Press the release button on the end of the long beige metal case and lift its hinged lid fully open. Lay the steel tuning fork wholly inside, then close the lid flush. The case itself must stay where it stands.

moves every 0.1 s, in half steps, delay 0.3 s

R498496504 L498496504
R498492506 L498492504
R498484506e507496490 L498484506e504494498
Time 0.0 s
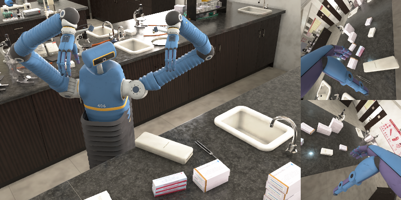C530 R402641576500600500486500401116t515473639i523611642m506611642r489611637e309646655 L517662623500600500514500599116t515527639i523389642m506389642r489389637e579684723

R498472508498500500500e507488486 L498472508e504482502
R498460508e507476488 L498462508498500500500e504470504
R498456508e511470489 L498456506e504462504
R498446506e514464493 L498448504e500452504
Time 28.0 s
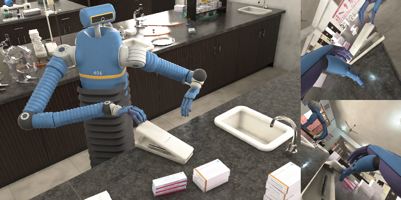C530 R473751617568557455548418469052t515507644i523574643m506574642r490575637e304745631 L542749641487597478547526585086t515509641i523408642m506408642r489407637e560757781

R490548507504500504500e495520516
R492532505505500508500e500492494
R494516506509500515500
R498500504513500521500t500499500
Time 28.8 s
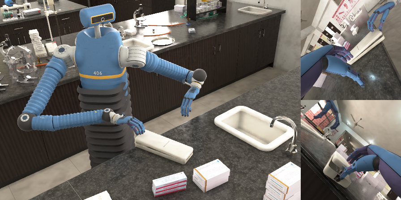C530 R470770619560569460558428462048t515511644i523574642m506574642r490575637e301749634 L542749641487597478547526585086t515509641i523408642m506408642r489407637e560757780

R498502502509500517500
R498512504505500508500
R498518502502500504500
R498522502
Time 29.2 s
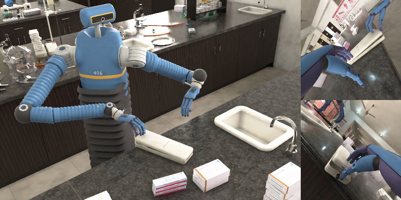C530 R469770619546583469569444454050t515509644i523574642m506574642r490575637e307727622 L543750641487597478547526585086t515509641i523408642m506408642r489407637e560757780

R498520502
R500512502
R500504502m500499500
hold
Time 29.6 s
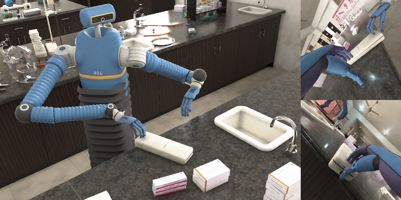C530 R469775620544585471571447454050t515509644i523574643m506574642r490575637e308726621 L542749641487597478547526585086t515509641i523408642m506408642r489407637e560757780

hold
R498488500t500496500i500504500m501503501r500504500
R498470502t500492499i500508500m501507501r500507500e507468488
R496442506t500489498i500511499m500511500r500510500e505446482
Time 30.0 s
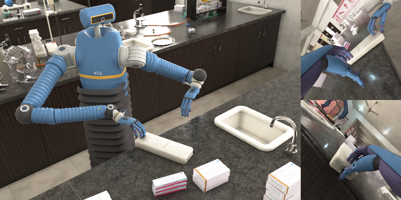C530 R469775620544585470571447454050t515509644i523574642m506575642r490575637e308728622 L542749641487597478547526585086t515509641i523408642m506408642r489407637e560757780

R489424509t500489498i500511500m500511500r500511500e499436482
R483412511t500489498i500510500m500511500r500511500e493436486
R479404513t500492499m500507500r500508500e493430488
R479404515i500504500e489422487
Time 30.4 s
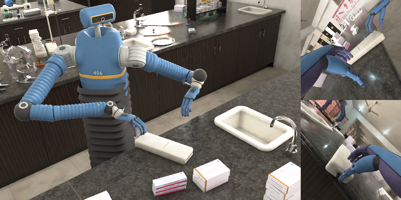C530 R469767620544585471571447453068t515500643i523583642m506583642r490583638e308722620 L543749641487597478547526585086t515509641i523408642m506408642r489407637e560757780

R479416517e491430491
R485434513e494446494
R489454509
R494476506
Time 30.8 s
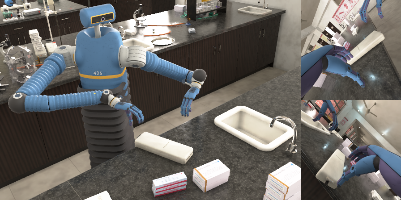C530 R465749622544585471571447453086t515491641i523592642m506592642r490593638e305707618 L542749641487597478547526585086t515509641i523408642m506408642r489407637e560757781

hold
hold
hold
hold
